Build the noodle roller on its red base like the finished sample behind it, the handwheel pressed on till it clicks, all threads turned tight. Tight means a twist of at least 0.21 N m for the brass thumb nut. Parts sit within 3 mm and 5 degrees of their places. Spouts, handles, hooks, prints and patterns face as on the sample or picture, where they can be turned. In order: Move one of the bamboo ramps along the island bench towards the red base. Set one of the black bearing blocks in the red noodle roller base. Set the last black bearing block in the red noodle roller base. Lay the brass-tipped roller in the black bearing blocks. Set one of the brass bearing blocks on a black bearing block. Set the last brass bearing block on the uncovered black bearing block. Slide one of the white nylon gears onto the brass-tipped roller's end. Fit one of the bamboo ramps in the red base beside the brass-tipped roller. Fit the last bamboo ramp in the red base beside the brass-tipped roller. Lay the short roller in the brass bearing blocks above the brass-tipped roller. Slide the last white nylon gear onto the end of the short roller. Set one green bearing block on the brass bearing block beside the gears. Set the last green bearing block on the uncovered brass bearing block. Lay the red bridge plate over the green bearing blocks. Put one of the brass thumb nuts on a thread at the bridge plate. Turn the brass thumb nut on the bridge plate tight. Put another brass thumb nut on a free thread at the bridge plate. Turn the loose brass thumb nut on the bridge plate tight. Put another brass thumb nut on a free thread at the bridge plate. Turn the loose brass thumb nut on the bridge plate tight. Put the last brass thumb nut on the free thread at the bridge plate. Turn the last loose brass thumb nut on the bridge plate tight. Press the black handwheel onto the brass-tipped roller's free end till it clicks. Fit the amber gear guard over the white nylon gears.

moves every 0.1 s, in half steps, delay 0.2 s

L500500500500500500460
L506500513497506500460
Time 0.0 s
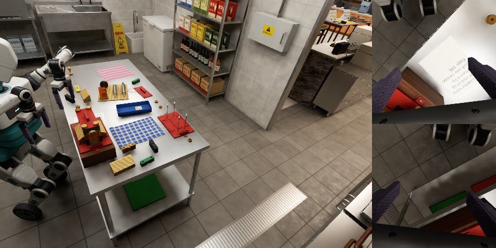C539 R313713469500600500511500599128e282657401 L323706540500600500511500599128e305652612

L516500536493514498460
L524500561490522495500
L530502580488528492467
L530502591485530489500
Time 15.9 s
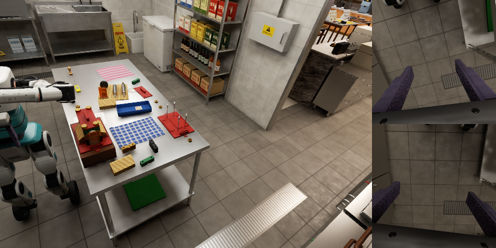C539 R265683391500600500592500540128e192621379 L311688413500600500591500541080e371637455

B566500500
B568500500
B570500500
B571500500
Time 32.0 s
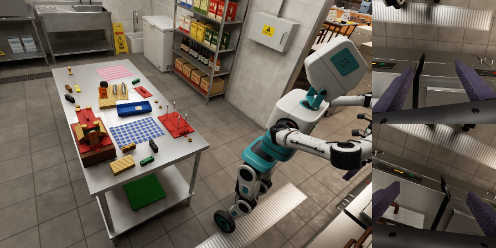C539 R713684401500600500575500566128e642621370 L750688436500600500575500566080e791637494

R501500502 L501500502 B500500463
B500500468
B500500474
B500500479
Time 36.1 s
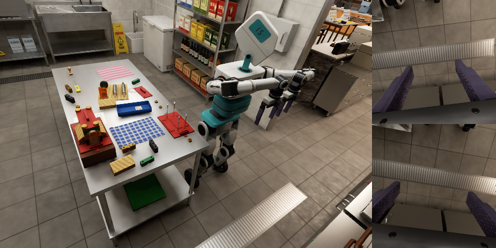C539 R634684500500600500585500553128e560621483 L677688529500600500584500554080e725638584

B434500499
B433500499
B434500499
B436500499
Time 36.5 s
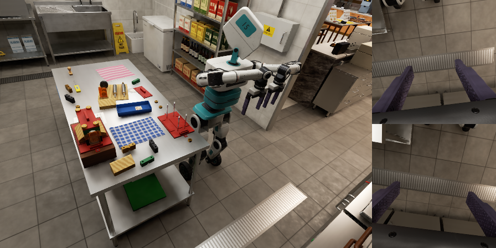C539 R619683524500600500585500553128e544621508 L661688553500600500585500553080e710638609

B439500499
B443500499
B449500499
B457500500
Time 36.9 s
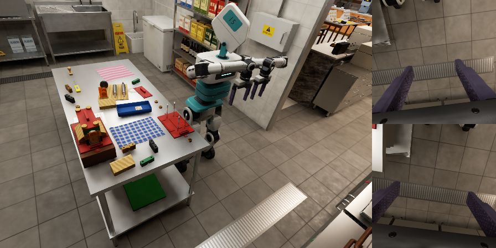C539 R603683548500600500585500553128e529621531 L646688577500600500585500553080e695637632

B465500500
B473500500
B482500499
hold
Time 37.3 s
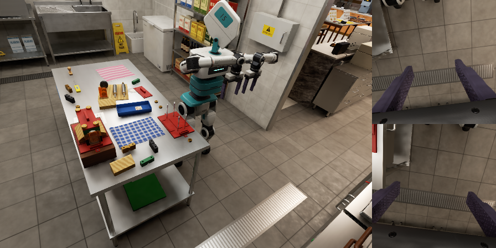C539 R594683564500600500585500552128e521621545 L636688592500600500585500553080e687637646

hold
hold
hold
hold
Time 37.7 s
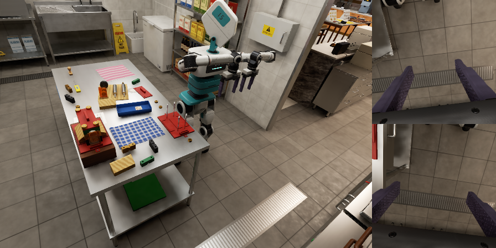C539 R592684566500600500585500552128e520621547 L635688594500600500585500553080e686637647

hold
hold
R487500477500508500488
R470500451500518500500
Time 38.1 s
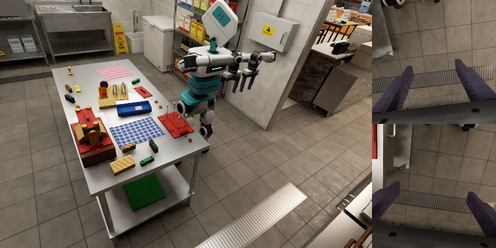C539 R592683566500600500585500552128e520621547 L635688594500600500585500553080e686638647

R456500429502526499500
R447500416500530500500
R440500414499530498500e433514500
R436502415499530498500e433514503
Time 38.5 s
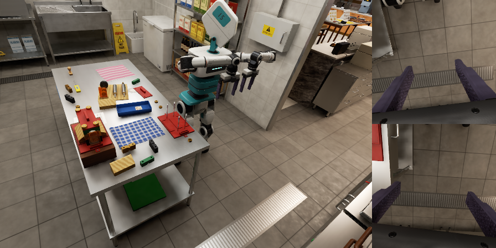C539 R585683554501600501592499539116e509625545 L635688594500600500585500553080e686638647

R431502419499528498500e437518505
R428504422500528500500e442520506
R425506424498528501500
R424508429498526501500
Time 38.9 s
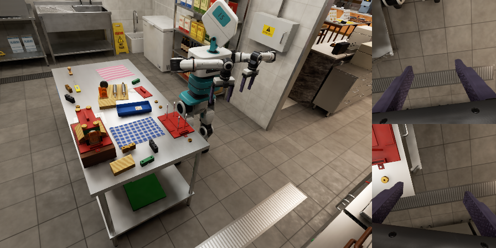C539 R572684538502600500598498520116e497628546 L635688594500600500585500553080e686637647

R421510434497526500500
R416514435497526500500
R415518439498526501500
R413520443500526503500e459516517
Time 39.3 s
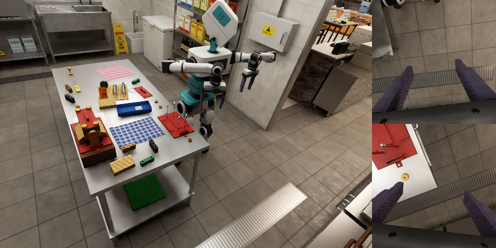C539 R553686520503600499600497497116e482635548 L635688594500600500585500553080e686637647

R413522446500526503500
R411524450500526503500
R409530455501526502500
R409534457501528502500
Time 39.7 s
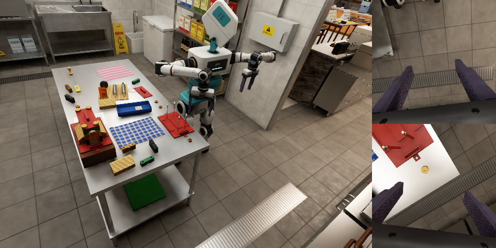C539 R534691507501600499597498477116e473640552 L635688594500600500585500553080e686638647

R409538460500528503500
R410540465500528503500
R411544469498528501500
R411548472498528501500
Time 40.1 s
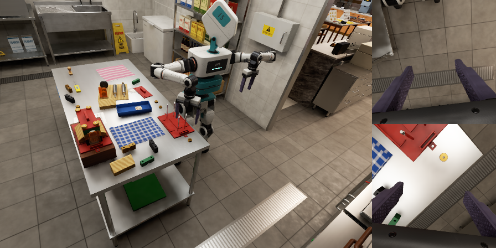C539 R513698498500600500590500457116e466646556 L635688594500600500585500553080e686637647

R411552475498530501500
R414556478498530501500
R416560481500530500500
R420564485500530500500
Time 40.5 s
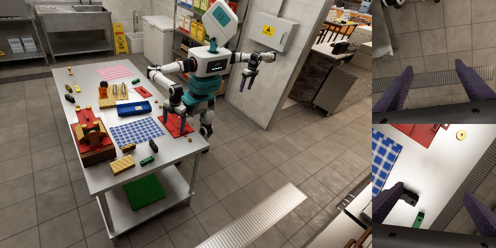C539 R494710492500600500578500437116e461651560 L635688594500600500585500553080e686637647

R423570488498530501500
R428570491498528501500
R441560493498524501500
R458544494498518501500
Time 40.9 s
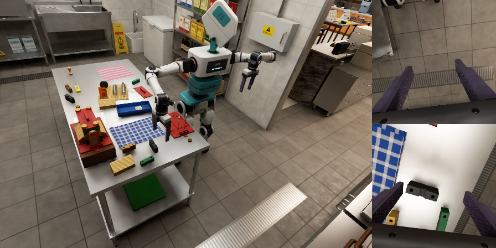C539 R476724489500600500561500421116e458655562 L635688594500600500585500553080e686637647

R479524497500510500500
hold
R500500500
R500500500498500501500
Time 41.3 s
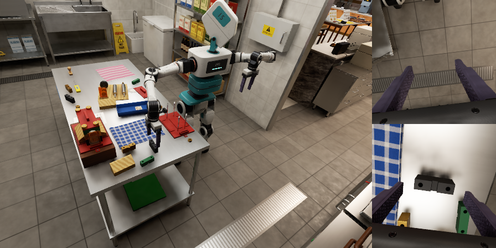C539 R468733488500600500552500415116e458656562 L635688594500600500585500553080e686637647

hold
hold
R501516502e505496496
R504532502e507496496
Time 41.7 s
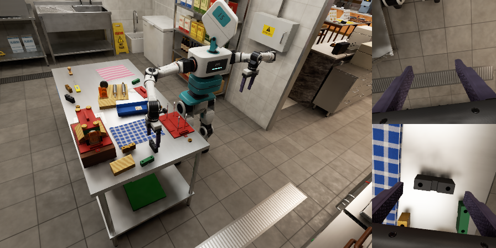C539 R468733488500600500552500415116e458656562 L635688594500600500585500553080e686637647

R503542500
R502544499
R500538500
R500528500
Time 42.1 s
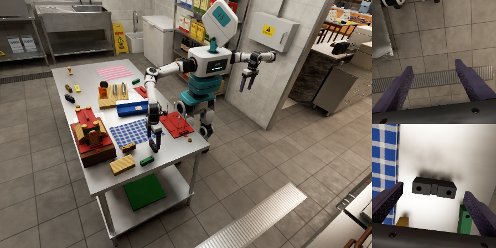C539 R469740488500600500552500415116e459656560 L635688594500600500585500553080e686638647

R501514502
hold
hold
R499500498502500499460
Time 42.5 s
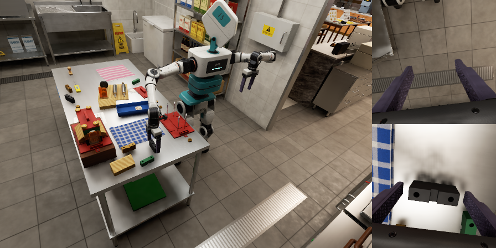C539 R469745488500600500552500415116e460657560 L635688594500600500585500553080e686638647

R499500498502500499460
R500500500500500500460
hold
hold
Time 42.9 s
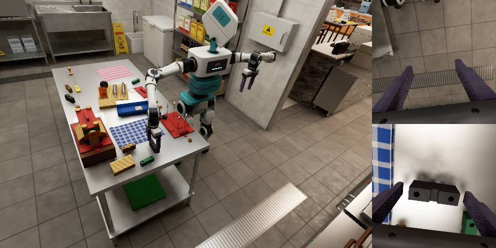C539 R469745488500600500552500415116e460657560 L635688594500600500585500553080e686638647

R500500500500500500460
R500500500500500500490
R500500500500500500490
R500500500500500500490
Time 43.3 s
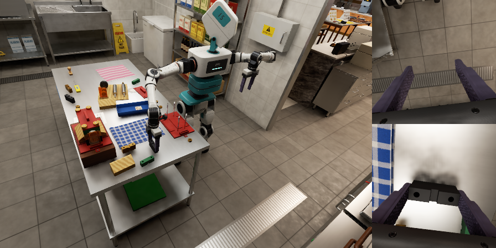C539 R469745488500600500552500415088e460657560 L635688594500600500585500553080e686638647

hold
hold
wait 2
R503476503500502500500
R507450508500508500500
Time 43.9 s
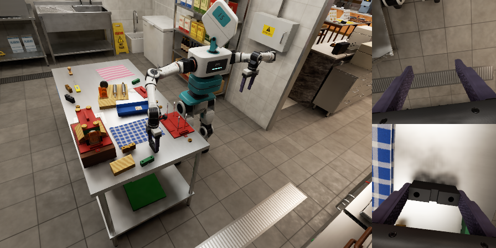C539 R469745488500600500552500415088e460657560 L635688594500600500585500553080e686638647

R521426521499520498500
R533412538502534499500
R540410545502540499500
R542414548502544499500
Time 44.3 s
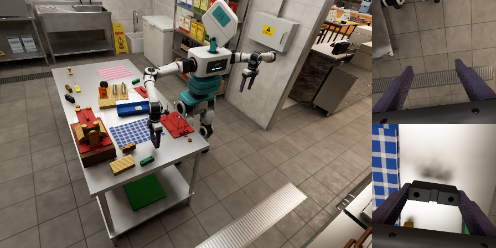C539 R473731493500600500538500408088e455656565 L635688594500600500585500553080e686638647

R545420551502546499500
R546422553503548497500
R550428557502552496500
R556434560500556494500
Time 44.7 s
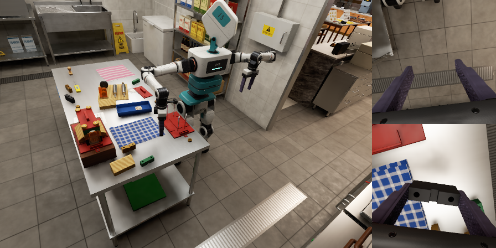C539 R482714504501600501504501400088e451657571 L635688594500600500585500553080e686638647

R557444565499558493500
R558456563498560491500
R558470566500562494500
R559482568505560496500
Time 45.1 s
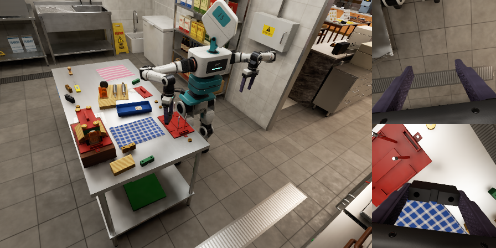C539 R494703517506600498461500408088e448660576 L635688594500600500585500553080e686638647

R558494566506560498500
R554500564506558498500e502506499
R546502555504548499500
R536502541504536499500
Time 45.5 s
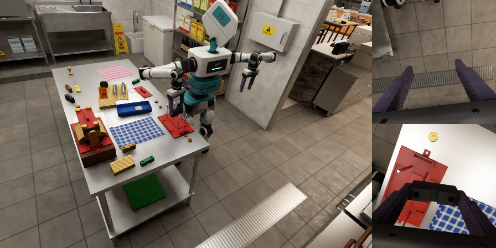C539 R506701532506600498424503435088e447661577 L635688594500600500585500553080e686638647

R520500523504520499500
hold
hold
hold
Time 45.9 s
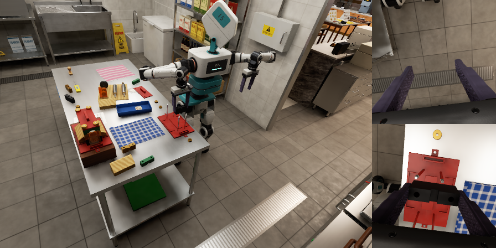C539 R510702537506600499414504449088e447660576 L635688594500600500585500553080e685638647

R514498498
R526502496
R523508496497498500500
R514510495
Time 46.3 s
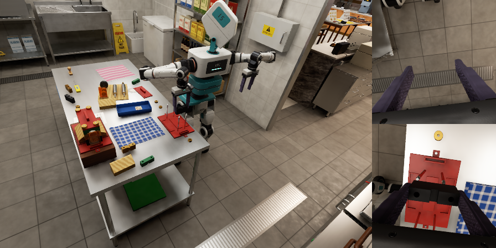C539 R513703537506600499414504449088e449659574 L635688594500600500585500553080e686638647

R506506500
hold
R500496500
hold
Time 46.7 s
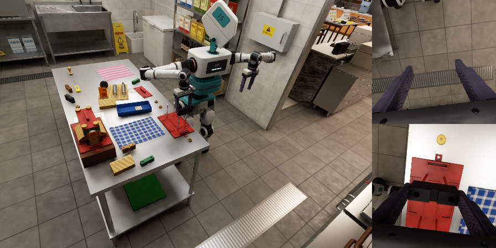C539 R515705536506600498415504448088e449659574 L635688594500600500585500553080e686638647

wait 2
R500498500
R500502500503502500500
R498506501
R498508501
R498508501
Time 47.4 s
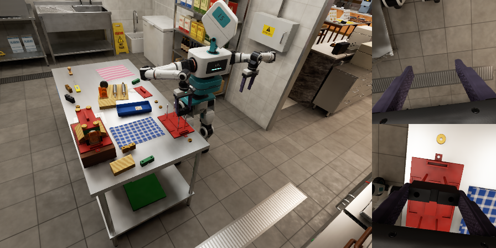C539 R515706536506600499414505449088e449659574 L635688594500600500585500553080e686638647

R500506500
R501506502
R500508503
R498508501
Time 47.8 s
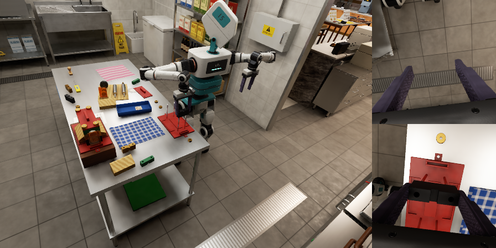C539 R515708536506600499414505449088e448659575 L635688594500600500585500553080e686638647

R500506500
R500508500
R500506500
R498502501
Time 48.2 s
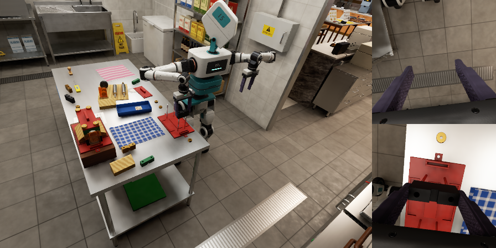C539 R515711536506600499414505449088e448660575 L635688594500600500585500553080e686638647

hold
hold
R503510500501500507500
R504526499503500513500
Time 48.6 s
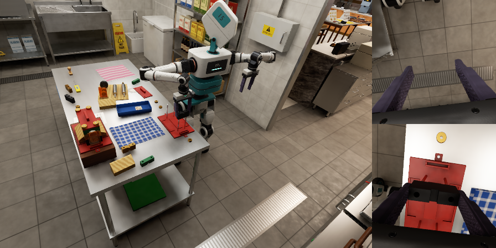C539 R515712536506600499414505449088e448660575 L635688594500600500585500553080e686638647

R504548499
R503564500
R500574500
R498576501
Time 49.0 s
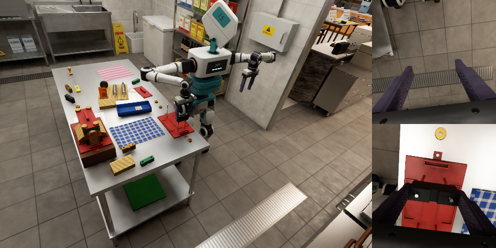C539 R515723536500600501414501449088e450659572 L635688594500600500585500553080e686638647

R501568502
R501556502
R501538502
R501520502
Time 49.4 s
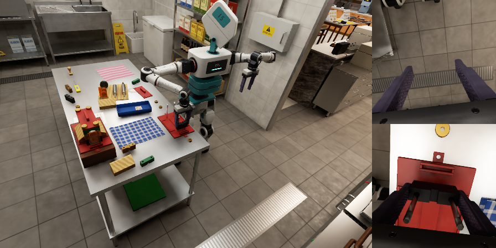C539 R515739536500600501414501449088e450660572 L635688594500600500585500553080e686638647

R498506501
hold
hold
R500496500500500500500
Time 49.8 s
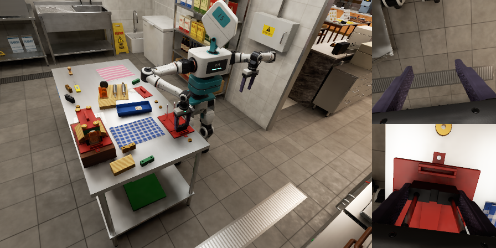C539 R515742536500600500414500448088e450660571 L635688594500600500585500553080e686638647

hold
hold
hold
R500500500500500500512
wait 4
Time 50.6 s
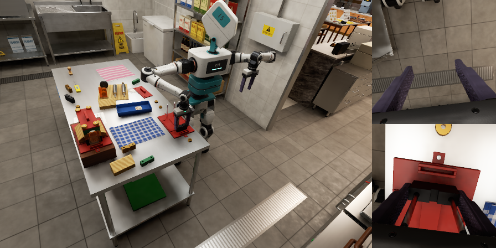C539 R515742536500600500414500449100e450660571 L635688594500600500585500553080e686638647

hold
R500474500
R500446500
R503420500
R502404499
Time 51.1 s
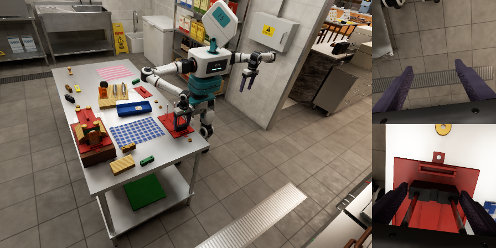C539 R515738536500600500414500449100e450660572 L635688594500600500585500553080e686638647

R496396495500502500500
R486398491498504501516
R465410478494506502500
R441426464491510502500
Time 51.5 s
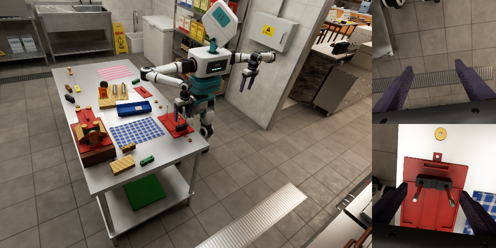C539 R515720535501600499414500449100e450659573 L635688594500600500585500553080e686638647

R423444455490514504500
R414460451487516506500
R407468452485518508500e487514528
R404470454487518506500e490520525
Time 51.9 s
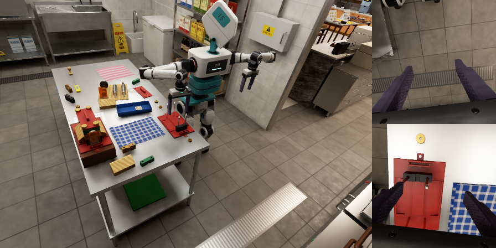C539 R501702527499600492410495457116e447660578 L635688594500600500585500553080e686638647

R402470458488516508500
R402472464488516508500
R400474468487518509500
R398474469485518508500
